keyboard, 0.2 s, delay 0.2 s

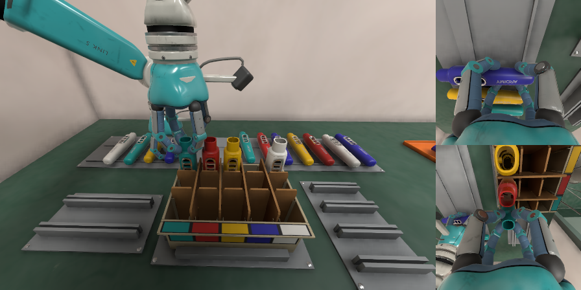R -55 148 226, 0 100 1, -74 0 -67, 20, tips 0 -16 123, 16 0 123, 0 17 123, -17 0 123. L -138 276 372, 0 100 1, 75 1 -67, 36, tips 0 24 122, 27 0 122, 0 -25 122, -24 0 122. Base. Head 0 34. Camera 297, 0 56 83, 100 0 0

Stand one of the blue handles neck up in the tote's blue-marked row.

R> d3 r19 k1 z20 thumb 0 -7 0 index 10 0 0 middle 0 6 0 ring -7 0 0 L> r11 x15
